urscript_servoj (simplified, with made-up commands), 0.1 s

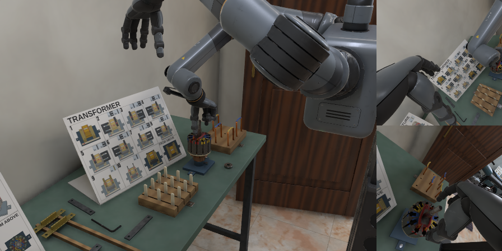R joints 105 18 -116 71 -69 93 -19, 488 -15 173, -3 0 -100, -16 -99 1, 48, tips 17 2 124, 28 90 125, 6 44 70, -13 40 63. L joints 74 107 -42 119 116 -71 9, 500 289 515, 0 0 -100, -87 50 0, 96, tips 17 13 122, 29 -106 123, 6 -107 125, -18 -107 121. Torso joints 727. Base. Camera 16 1016 704, 41 -81 -42, -89 -46 0
right: servoj([1.8345, 0.3117, -2.0160, 1.2309, -1.2049, 1.6215, -0.3401])
right: rq_move(127)
right: set_thumb([0.017, 0.002, 0.124])
right: set_index([0.028, 0.090, 0.125])
right: set_middle([0.006, 0.044, 0.070])
right: set_ring([-0.013, 0.040, 0.063])
left: servoj([1.3001, 1.8653, -0.7343, 2.0778, 2.0225, -1.2436, 0.1641])
left: rq_move(0)
left: set_thumb([0.017, 0.013, 0.122])
left: set_index([0.029, -0.106, 0.123])
left: set_middle([0.006, -0.107, 0.125])
left: set_ring([-0.018, -0.107, 0.121])
set_torso([0.727])
set_base([0.000, 0.000, 0.0000])

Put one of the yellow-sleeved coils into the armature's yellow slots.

right: servoj([1.8837, 0.3805, -1.9932, 1.2555, -1.1285, 1.6902, -0.2774])
right: rq_move(123)
right: set_index([0.027, 0.091, 0.125])
right: set_middle([0.006, 0.044, 0.074])
right: set_ring([-0.013, 0.040, 0.066])
left: servoj([1.3001, 1.8633, -0.7345, 2.0779, 2.0205, -1.2439, 0.1655])
set_base([0.000, 0.000, 0.0004])
